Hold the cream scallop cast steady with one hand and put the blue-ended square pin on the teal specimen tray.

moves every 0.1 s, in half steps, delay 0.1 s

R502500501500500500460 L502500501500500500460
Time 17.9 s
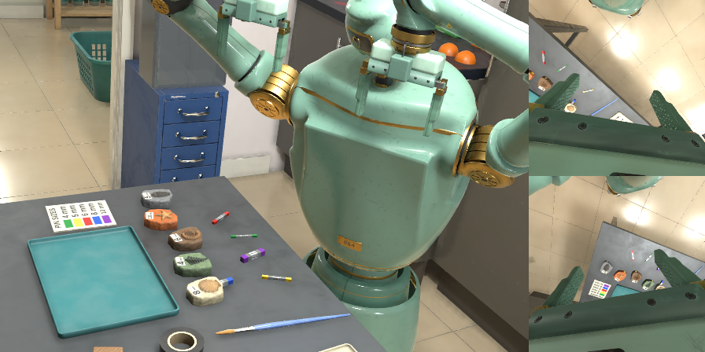C527 R503600564501600499588499453110e460581610 L566603518500600500588500452110e630575500

R502508491497500503460 L490506494500500500460
R502520476494500508460 L470516483499500502472
R502534457493500512460 L450530469497500503500
R503546443489500517465 L435540459497500503500
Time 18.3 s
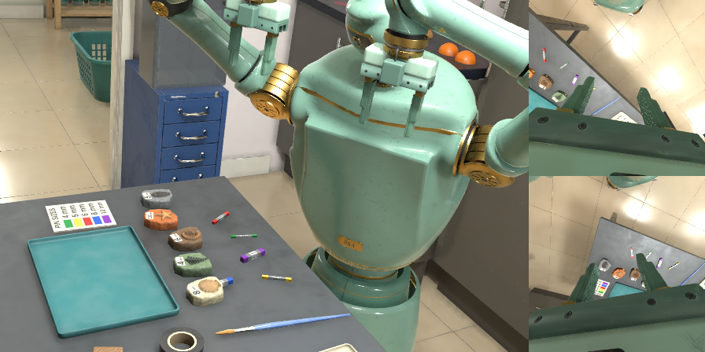C527 R503603560497600497588501453044e460582608 L561605516499600499588501452068e628576499

R506552437486502520500 L429542457496500505500
R506552437485504518500 L427542457496498505500
R504550439480528515500 L428542458498478506500
R504548439471566510500 L432542459499452507500
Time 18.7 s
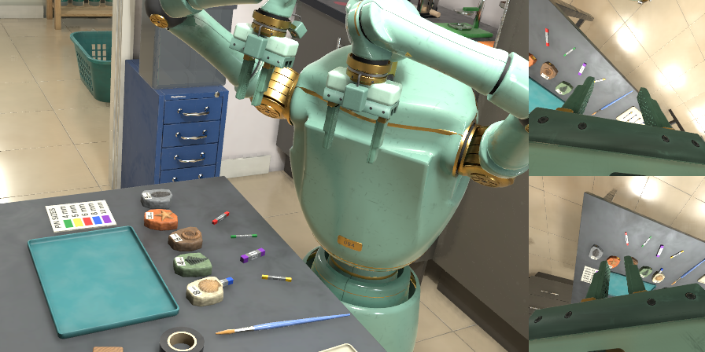C527 R504614546483598487585508448024e460584597 L546615506497600498589502455068e617580497

R504548439463590503500 L434540461498436509500
R506548440457596501500e508530434 L435538459499430510500
R505546441453594497500 L438536462501430508500
R506544443450592495500e515518450 L440534463501430508500
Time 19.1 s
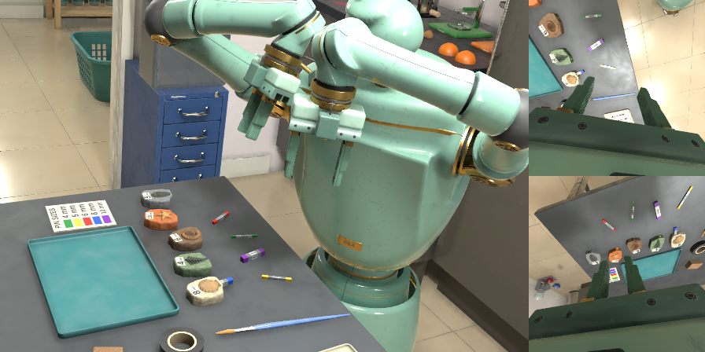C527 R505624535470593479543494410024e462589584 L533623498494600496600506494068e606587495

R505542444447590492500e520506460 L442532467502430510500
R505540447445588491500e525502461 L446530468502430510500
R505540447441586490500e526500462 L446530468501430511500
R504540446438584487500e532498462 L448532469501430511500
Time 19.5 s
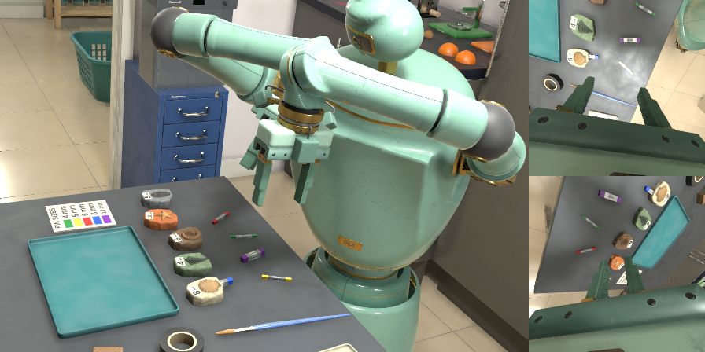C527 R507635521456584469470453417024e467591574 L519631489491599494585511551068e595593495

R504540449433580483500e532498464 L452530470504430511500
R504538451432578482500e537494465 L455530473505430512500
R504536451429574480500e544490466 L456530474505430512500
R505534450426572480500e551484467 L461530475505430512500
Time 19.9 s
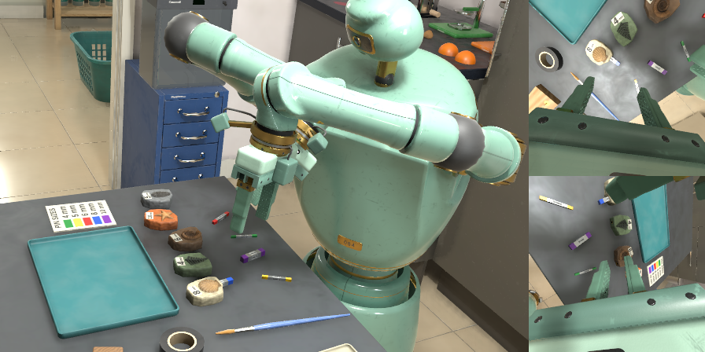C527 R508643511445575462431434470024e475591566 L510637483488599492552513584068e586600498

R504530451423570477500e555488465 L465532479505430512500
R507526451421566476500e556494464 L470534483505430512500
R508522450418560473500e562492466 L473534485507430514500
R509518448415558474500e565496466 L479534488507430514500
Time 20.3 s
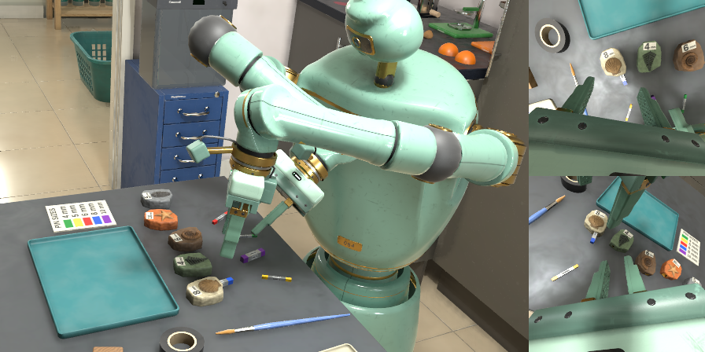C527 R509651498434560454426457551024e486589558 L501646477484598489495510599068e579607500

R509512455430546478500e557504469 L485532490508438512500
R508508462453528484500e544504479 L488526493507448511500
R506504471474514491500e530504486 L491518495505460509500
R505500481490506497500e515504492 L494510498503472505500
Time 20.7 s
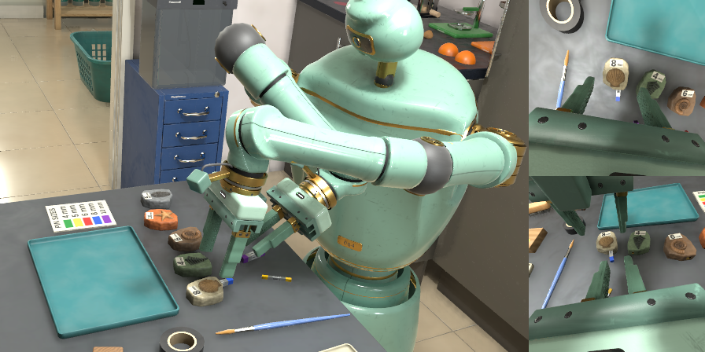C527 R511654489428549450442498581024e499589551 L498653475481597487452502588068e577613500

R505500488 L497504497502484504500
R503500497
L502500501500500500500
hold
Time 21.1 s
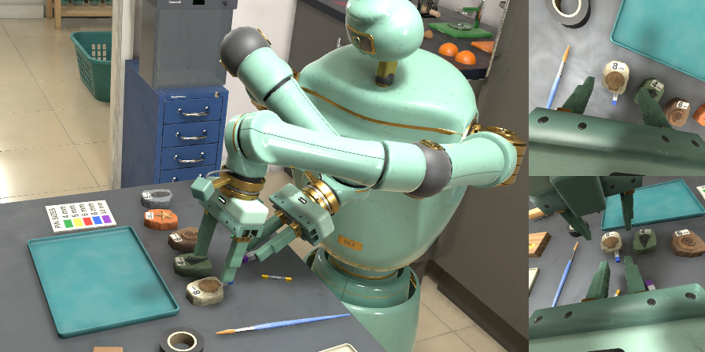C527 R512655487428548450443500582024e501590550 L497654474480597487443500582068e577614500

hold
hold
hold
R502496501 L500496503
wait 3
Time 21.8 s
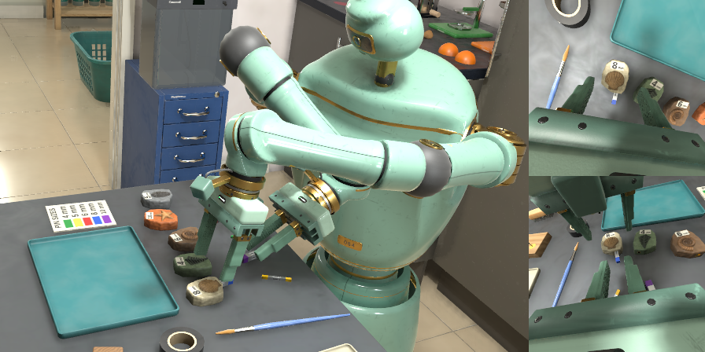C527 R512654487428548450443500582024e501590550 L497654475481597487443500582068e577614500

R498508499500498500500 L500514497
R495518496 L497528495500498500500
R491524495500498500500 L496534492
R492524494500496500500 L497530495500500503500
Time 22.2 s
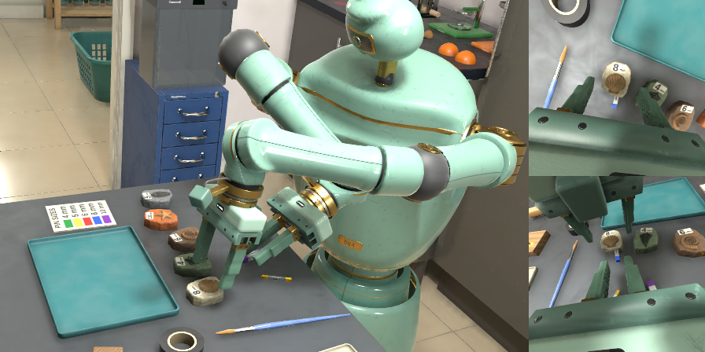C527 R511657486428548449442500582024e501591550 L497658474481597487443500582068e576616500

R492522494 L498528499
R494518495 L500526500
R494512498 L502522501
R497508497 L502514501
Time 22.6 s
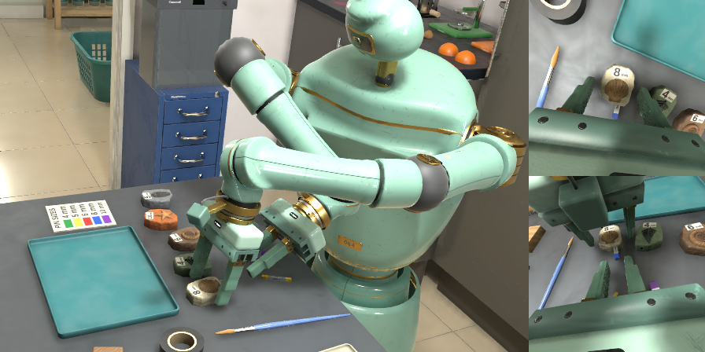C527 R509662484429548448441500581024e499594548 L496664473480597487443499582068e577620499

hold
hold
hold
R488502493 L502498501500498500460
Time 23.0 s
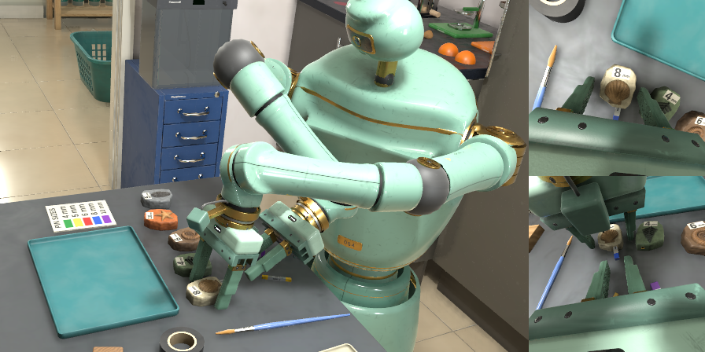C527 R509663484429548448441500581024e499595548 L497666473480597487443499582068e577621498

R477506484 L500500500500498500460
R476508482 L499500502500500500460
R479506485 L500500503500502500490
R483504489 L502500501500500500490
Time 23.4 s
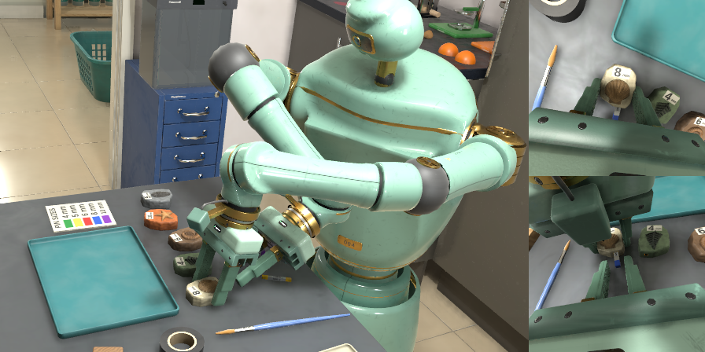C527 R505664481429548448441500581024e497597548 L496665473480597487442499582048e577621498

R488502493 L502500501500500500490
R495500496
R498500499
hold
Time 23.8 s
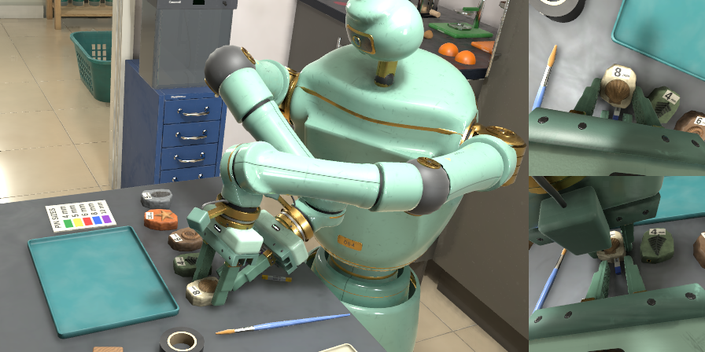C527 R502665479429548448441500581024e495599548 L497665473480597487443499582048e577621498

hold
hold
hold
R502498501500500500476
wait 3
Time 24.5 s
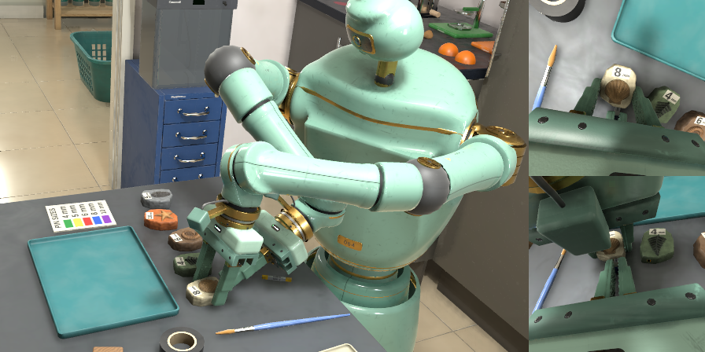C527 R502665479429548448441500581007e495599548 L497665473480597487443499582048e577621498

R505498504
R509498508
R515498510
R520498514
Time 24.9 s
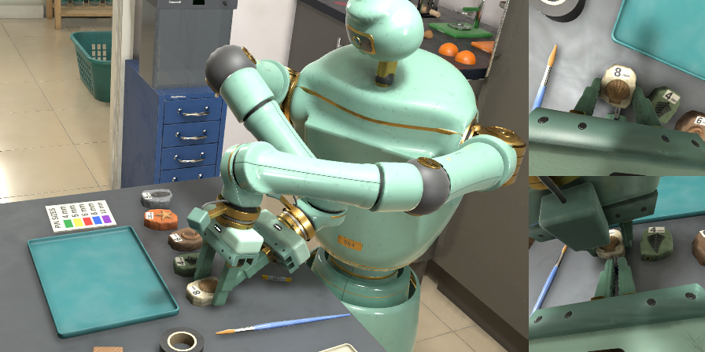C527 R503665480429548448441500581007e496598548 L497665473480597487443499582048e577621498

R524498518
R526496519
R525492520
R520486522
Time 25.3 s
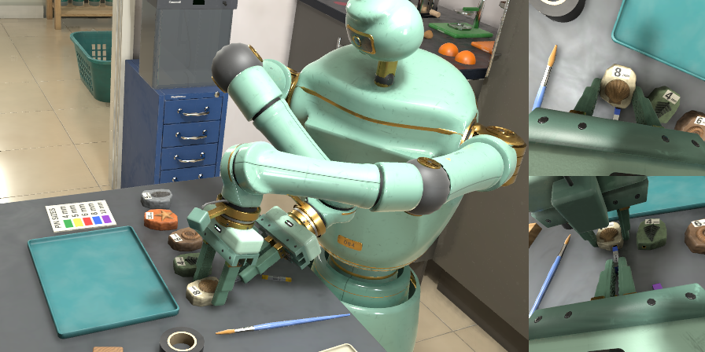C527 R509665484429548448441500581007e498597547 L497665473480597487443499582048e577621498

R508476525
R494468532
R491472526
R494486513
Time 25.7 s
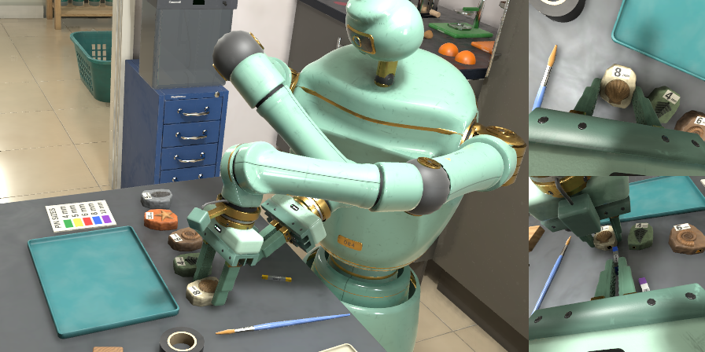C527 R510659490430548448441500580007e498592550 L497665473480597487443499582048e577621498

hold
hold
R477494515501496498500
R450490531501492498500
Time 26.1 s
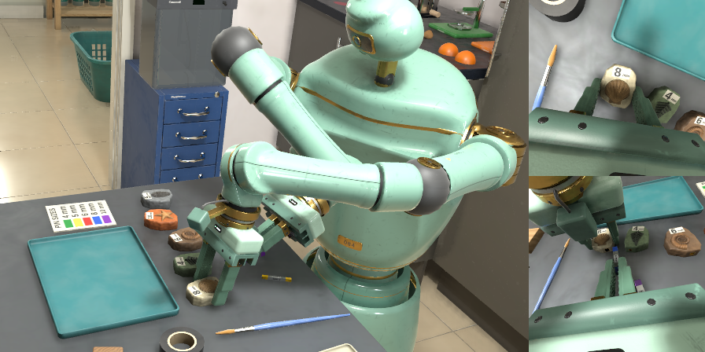C527 R509658491430548448441500580007e497591551 L497665473480597487443499582048e577621498

R427486544503490497500
R416484545504490495500 L499500502
R405486530504490495500
R400490510503490497500
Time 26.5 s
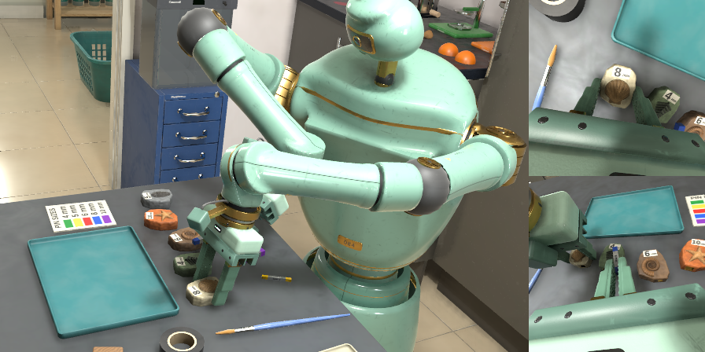C527 R492655499435551444434500575007e481587563 L497665473480597487443499582048e577621498

R403494482503488497500
R407496462503488497500e442530554
R412502450503488497500e456534537
R416506445503488497500e465538523
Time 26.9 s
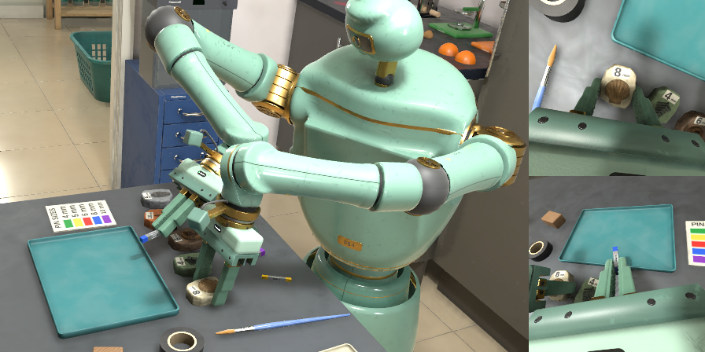C527 R470655494441555440428500570007e464592578 L496665473480597487443499582048e577621498

R427510450501490498500e477534509
R440518460498494499500
R461528475
R479532488
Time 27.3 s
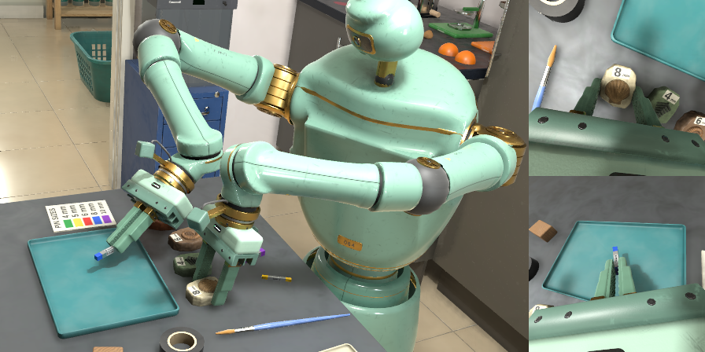C527 R455659484446556437424500565007e458600581 L496665473480597487443499582048e577621498

R491528495
R496520499
R499508502500498500500
R502502501
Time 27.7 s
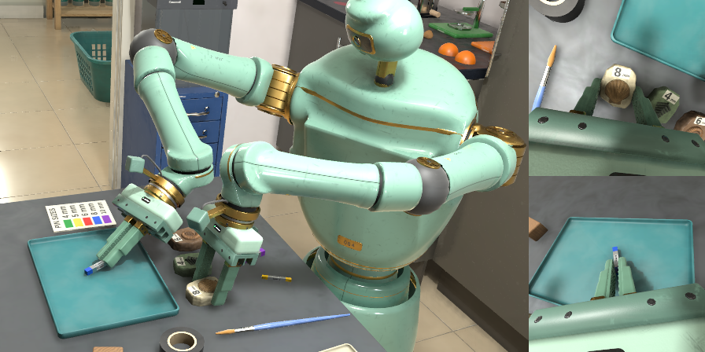C527 R452664483446556437424500565007e457605579 L496665473480597487443499582048e577621498

hold
hold
hold
hold
R502498501500500500521
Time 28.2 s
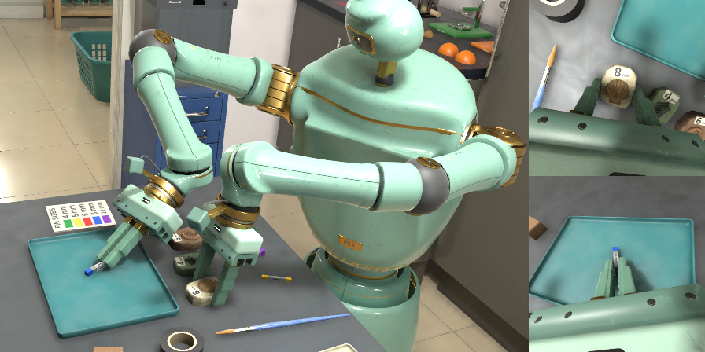C527 R452665483447556437424500565007e457605580 L496665473480597487443499582048e577621498

hold
hold
hold
R503490503
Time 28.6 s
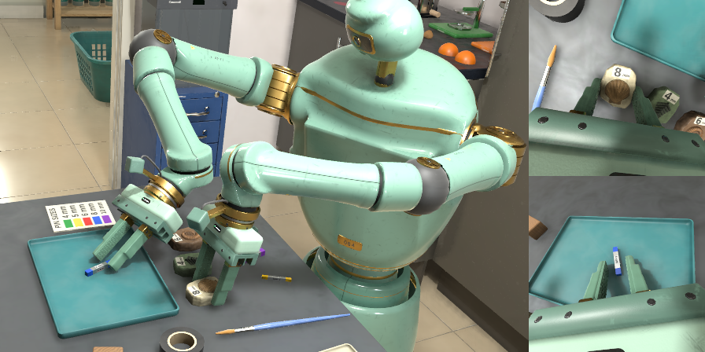C527 R453665483447556437424500565028e457605580 L496665473480597487443499582048e577621498

R505472507
R514448517
R527424530e510448529
R532418537
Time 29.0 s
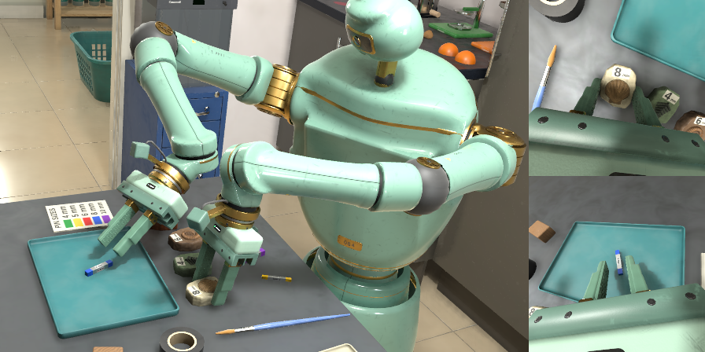C527 R455656486447556437424500565028e457602582 L496665473480597487443499582048e577621498

R532428540
R524452530
R511478515
hold
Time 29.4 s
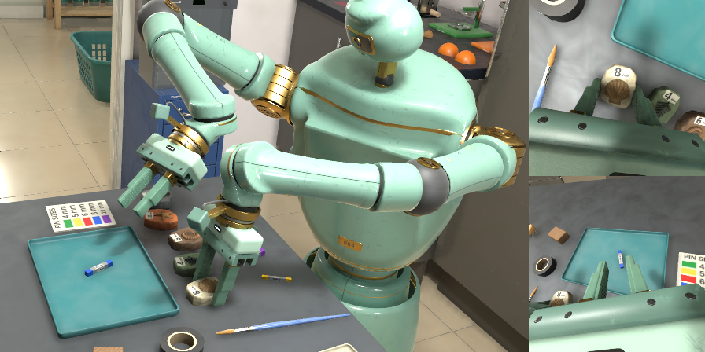C527 R461643493447556436424500565028e458592589 L497665473480597487443499582048e577621498

hold
L500500500500500500518
hold
hold
